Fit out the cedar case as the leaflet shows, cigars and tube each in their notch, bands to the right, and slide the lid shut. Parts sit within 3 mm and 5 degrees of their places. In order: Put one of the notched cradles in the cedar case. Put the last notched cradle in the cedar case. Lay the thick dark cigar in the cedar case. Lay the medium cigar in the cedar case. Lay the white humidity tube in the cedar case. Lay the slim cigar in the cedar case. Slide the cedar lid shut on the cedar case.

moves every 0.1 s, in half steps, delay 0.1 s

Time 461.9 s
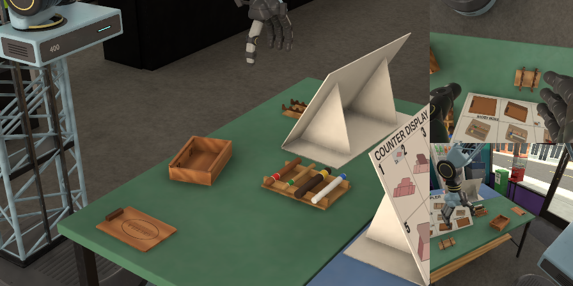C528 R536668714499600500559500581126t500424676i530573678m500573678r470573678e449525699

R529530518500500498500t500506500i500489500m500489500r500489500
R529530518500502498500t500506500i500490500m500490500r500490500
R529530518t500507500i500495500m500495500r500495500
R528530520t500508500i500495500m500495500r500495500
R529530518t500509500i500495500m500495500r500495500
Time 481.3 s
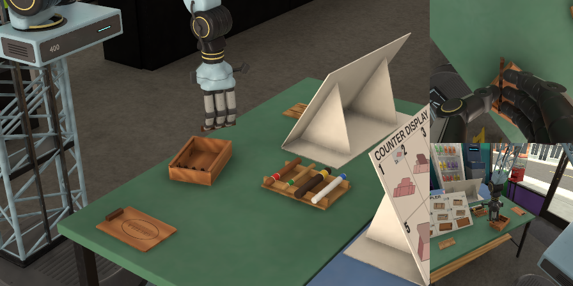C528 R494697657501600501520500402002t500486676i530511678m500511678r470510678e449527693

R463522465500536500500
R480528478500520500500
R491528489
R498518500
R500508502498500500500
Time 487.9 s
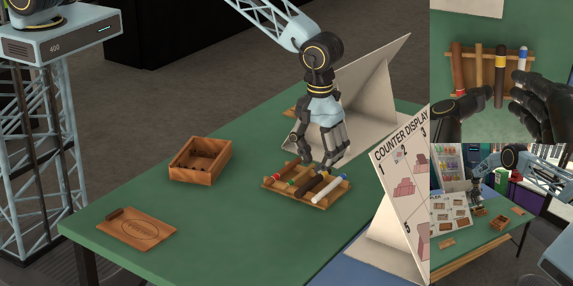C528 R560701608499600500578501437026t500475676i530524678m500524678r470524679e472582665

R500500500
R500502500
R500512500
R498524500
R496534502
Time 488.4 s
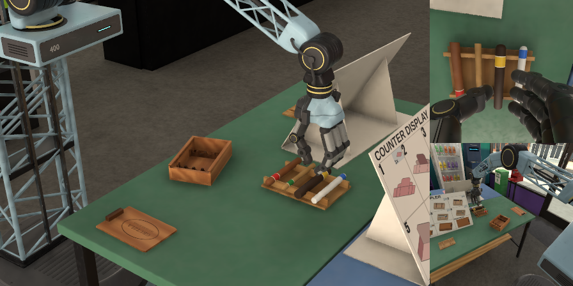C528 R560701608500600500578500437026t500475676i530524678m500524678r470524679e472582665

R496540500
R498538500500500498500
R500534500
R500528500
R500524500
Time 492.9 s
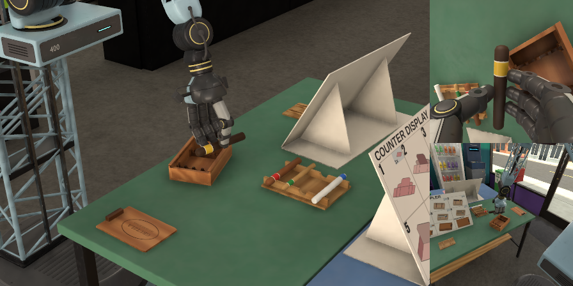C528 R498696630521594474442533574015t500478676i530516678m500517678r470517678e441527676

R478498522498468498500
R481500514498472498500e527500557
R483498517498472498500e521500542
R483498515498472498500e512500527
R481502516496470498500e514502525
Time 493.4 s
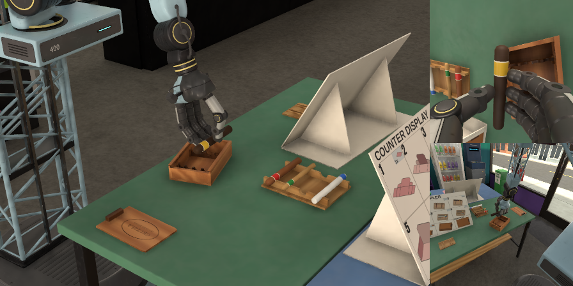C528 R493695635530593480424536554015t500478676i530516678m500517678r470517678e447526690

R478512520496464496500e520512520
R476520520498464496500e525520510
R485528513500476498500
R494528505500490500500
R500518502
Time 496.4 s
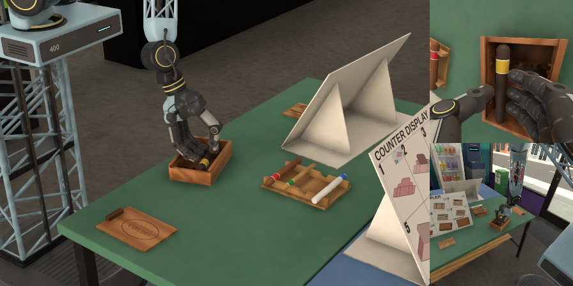C528 R489708641538592488414539531021t500475676i530519678m500520678r470520678e460538694

Rt500501500m500502500
R500500500
hold
R500496500
R500484500
R500470500500502500500
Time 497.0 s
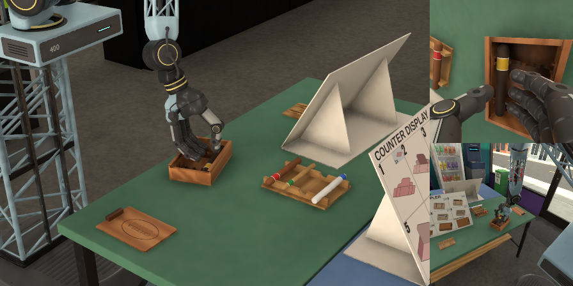C528 R490707640537592488413539531023t500476676i530522678m500522679r470522678e458536694

R506458499500514500500
R514456495502530502500
R529468492503552506500
R539484489505570508500
R543494488505574506500
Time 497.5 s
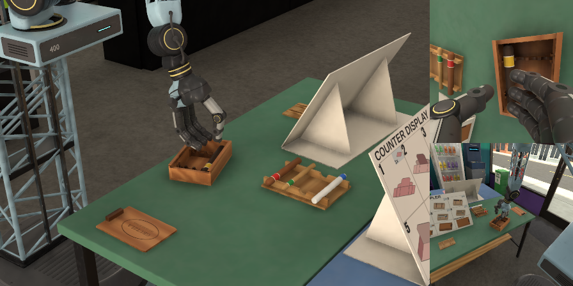C528 R494698639531593480424536554023t500476676i530522678m500522679r470522678e450528693

R541494487506570504500e475500440
R537494489506570504500e486510447
R543494488510580505500e503520460
R552494484512592503500e519532469
R556496483512598501500
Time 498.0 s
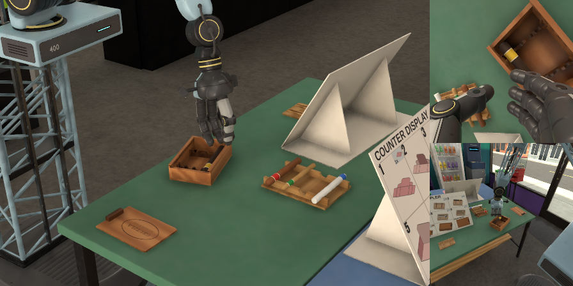C528 R503697636512595472468530590023t500476676i530522678m500522679r470522678e447529683

R554496480512600501500
R554496480512600499500
R552496478512600495500
R552496478511598493500
R550496478509598491500
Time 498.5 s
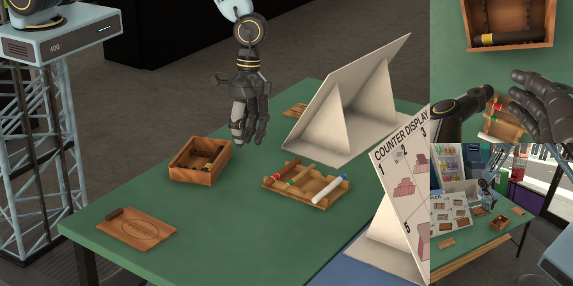C528 R518695631490598485560518578023t500476676i530522678m500522679r470522678e457543676

R552496480507600491500
R550498480505600488500
R550498480503600486500
R548498480501598486500
R546498482501594488500
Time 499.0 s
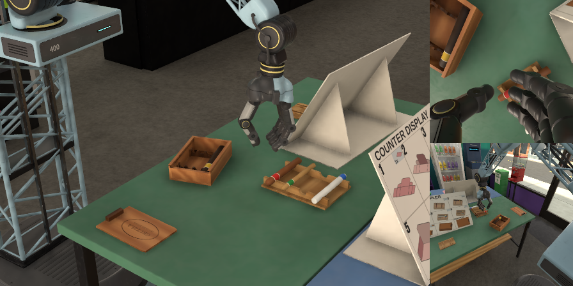C528 R530695626491600498599509509023t500476676i530522678m500522679r470522678e462551675

R541500485499586488500
R535508487497570490500
R527518490497554494500
R514528495498532496500
R506530499498514498500
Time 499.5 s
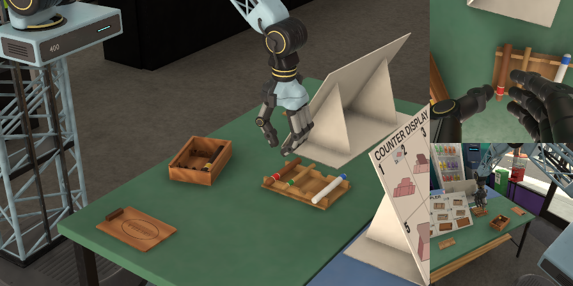C528 R540696623499600501582501442023t500476676i530522678m500522679r470522678e467557678

R500520500
hold
hold
hold
R498512500
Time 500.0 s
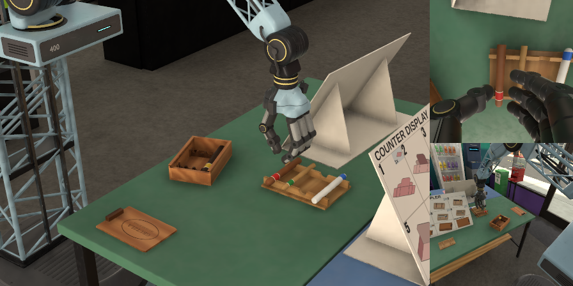C528 R541701622500600500578500437023t500476676i530522678m500522679r470522678e469560678

R500524500500498500500
R498536500
R500538500
R500536500
R500532500
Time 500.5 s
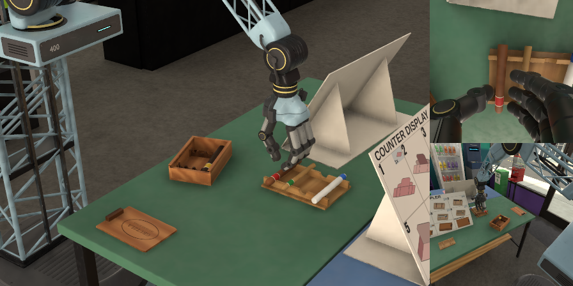C528 R541707622500600500578500438023t500476676i530522678m500522679r470522678e470564676

R498530502
R500526500
R500514500
R500506500
hold
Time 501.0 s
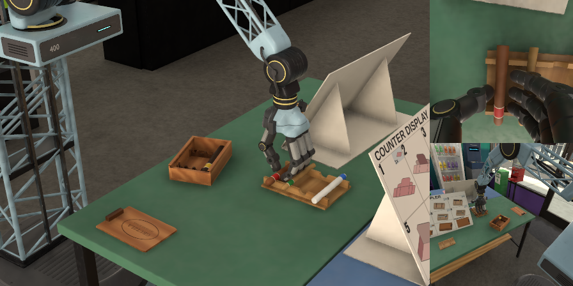C528 R541714622500600500578500438023t500476676i530522678m500522679r470522678e472568675

Rt500502500i500497500m500497500r500497500
Rt500505500i500494500m500494500r500494500
hold
Rt500505500i500494500m500494500r500494500
Rt500500499i500494500m500494500r500494500
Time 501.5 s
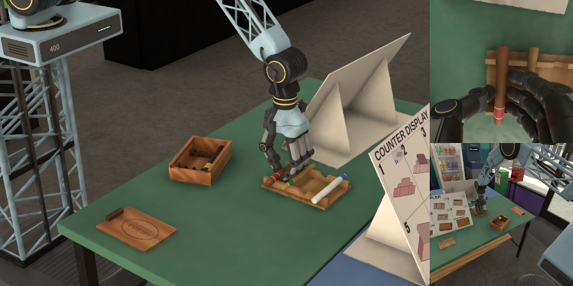C528 R541714622500600500578500438015t500479676i530517679m500517679r470517679e472568675

Rt500504499i500497499m500497499r500497499
Rt500511495i500495497m500495497r500495497
Rt500518493i500493496m500493496r500493496
Rt500519492i500492496m500492496r500492496
Rt500517493
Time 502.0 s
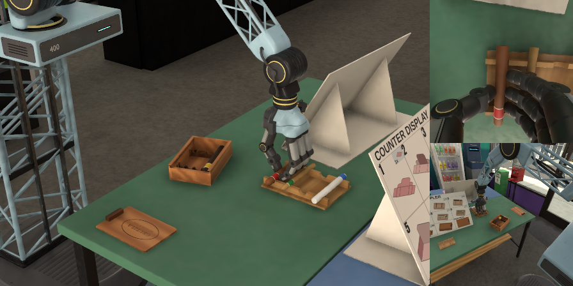C528 R541714622500600500578500438012t500481675i530516678m500515678r470515678e472568675

Rm500491497
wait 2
R500484500
R500468500
R496448502500498498500e489464513
R486442505500496498500e481450516
R454448516496492496500
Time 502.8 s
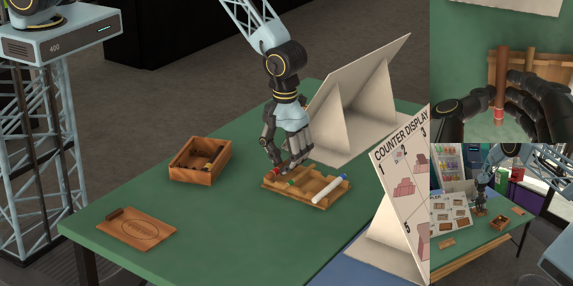C528 R541707623501600500579499439012t500481675i530516678m500515678r470515678e469561678

R421462527495488494500
R394474539495482492500
R384480544495480492500
R380482546495478492500
R380482546495478490500
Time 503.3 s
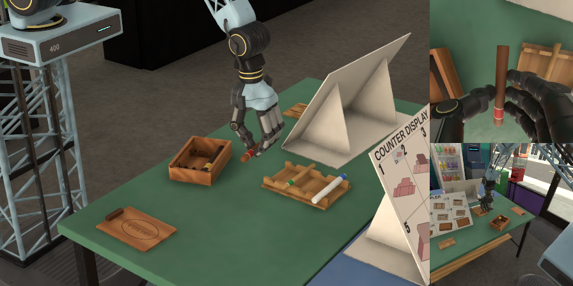C528 R518699631509600495586490450011t500481675i530516678m500515678r470515678e453537680

R382482542495480490500
R390486541497482490500
R409498534497484492500
R432512524498488496500
R463524515500492498500
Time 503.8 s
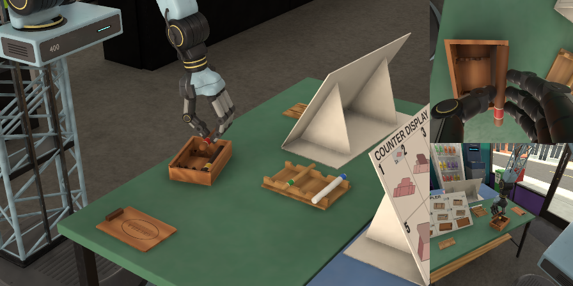C528 R490696642519598492592479466011t500481675i530516678m500515678r470515678e434524674

R485528507
R496520500
hold
R500500500
hold
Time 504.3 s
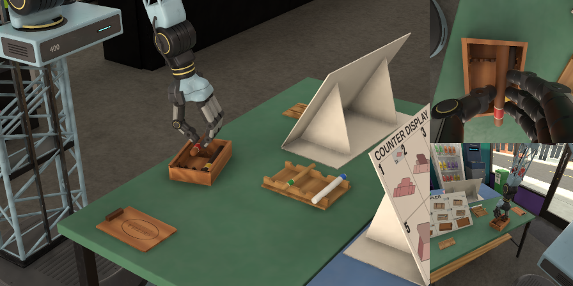C528 R487700643520598493593479468011t500481675i530516678m500515678r470515678e434526671

R500502500
R496510496502500500500
R495522490504500500500
R497532490
R498534496
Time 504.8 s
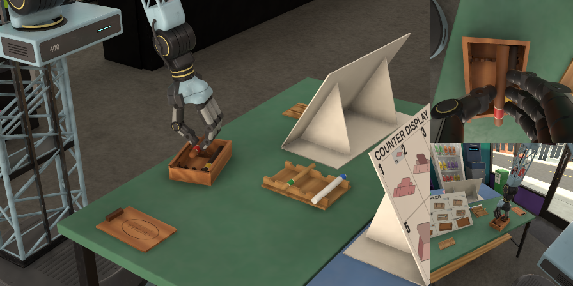C528 R487702642520598494593480468011t500481675i530516678m500515678r470515678e434528668

R500532502500500498500
R500528502
R498524500
R498520500
R500510500
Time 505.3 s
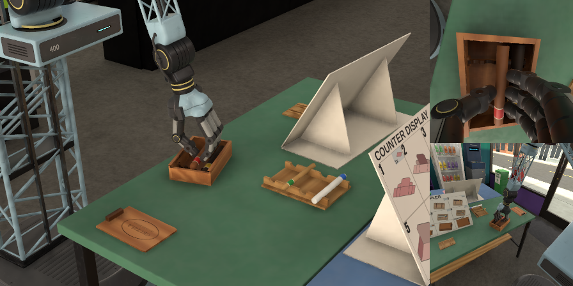C528 R487711642520598495592479468011t500481675i530516678m500515678r470515678e437534662

hold
hold
R500498500t500512495i500494498m500493497r500494498
R500494500t500504498i500498499m500498499r500498499
Rt500499500i500501500m500501500r500501500
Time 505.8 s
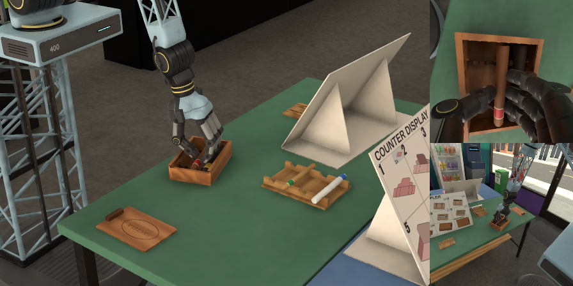C528 R487712642520598495592479468012t500481675i530516678m500515678r470515678e438535661

hold
Rt500499500i500501500m500501500r500501500
Ri500501500m500501500r500501500
Rt500498500i500502500m500502500r500502500
R500496500
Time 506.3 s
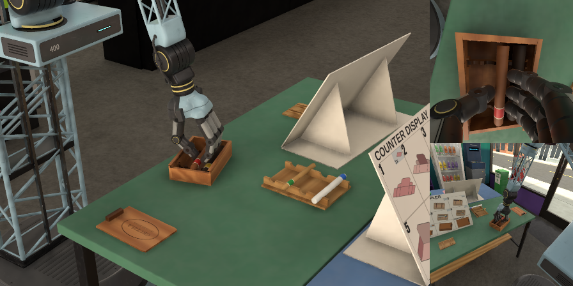C528 R487711642520598495592479468016t500478676i530518678m500517678r470517678e437534662

R500484500t500499500i500502500m500503500r500503500
R500468500i500502500
R508450497
R523444488500502502500
R559454471501508506500
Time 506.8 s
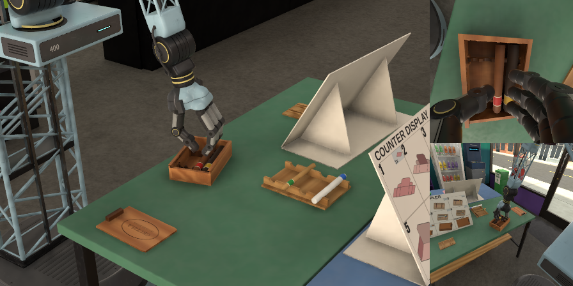C528 R489702641520598495592479467020t500477676i530520678m500520678r470520678e434528667

R590472457503512508500
R613484445503512508500
R619486442501514508500
R621484442501514508500
R621486444501514508500
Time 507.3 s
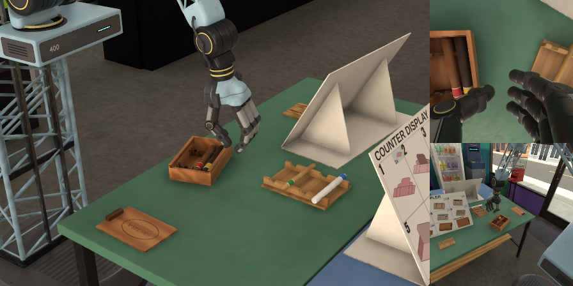C528 R516696627512599496589487456020t500477676i530520678m500521678r470520678e450537674

R617490442501514506500
R613494441501514506500e566582502
R607496447501514506500
R600498452502512504500
R588500455502510504500
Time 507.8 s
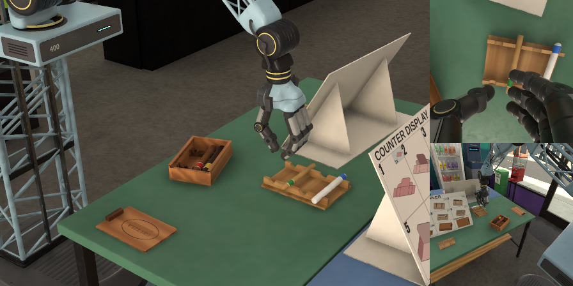C528 R544695613505600498584495445020t500477676i530521678m500521678r470520678e466559673

R576500458502510502500
R571502464500508502500
R567502468500508502500
R559508471502508502500
R550516474502506502500
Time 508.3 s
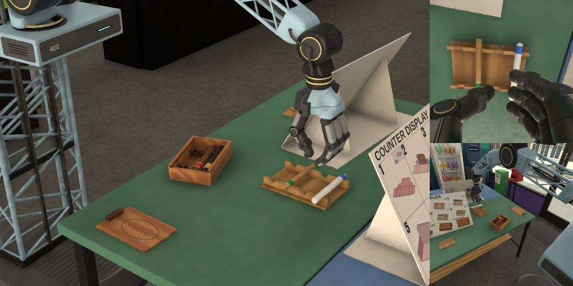C528 R561695605501600499580499439020t500477676i530521678m500521678r470520678e473579669

R540522479500504500500
R525528488
R510528495500502498500
hold
R500504498
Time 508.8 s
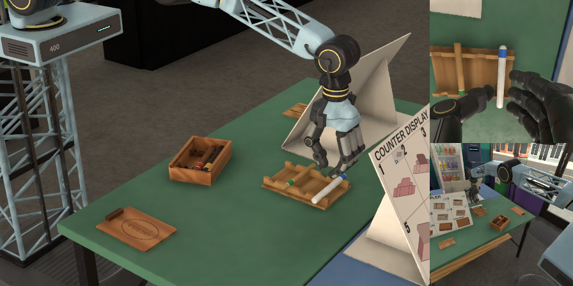C528 R568701601500600500578500437020t500477676i530521678m500521678r470520678e476600664

hold
hold
R500512498
R500524498500498500500
R500536498
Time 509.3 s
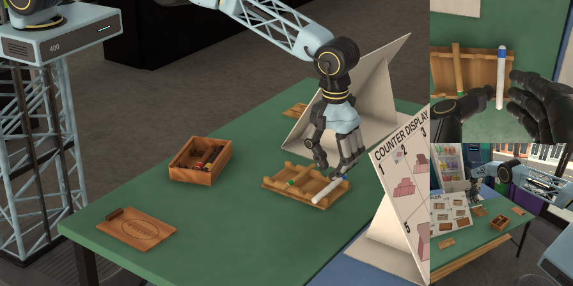C528 R568703601500600500578500437020t500477676i530521678m500521678r470520678e476603663

R498542498
R498538498
R500534498
R500528500
R500526500
